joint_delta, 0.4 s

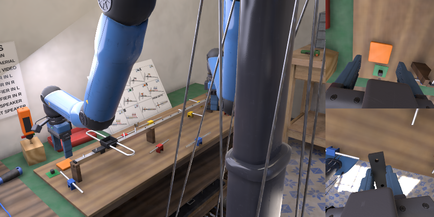R joints 43 -4 116 0 -112 -68, 316 -431 139, 0 0 -100, 44 -90 0, 27. L joints -4 26 66 0 -92 -87, 588 179 81, 0 0 -100, -100 2 0, 74. Torso joints 797. Base. Camera -424 632 666, 66 -65 -38, -72 -70 -4

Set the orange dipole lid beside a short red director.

R500500500500500500474 L500502482500517501500 B500500500
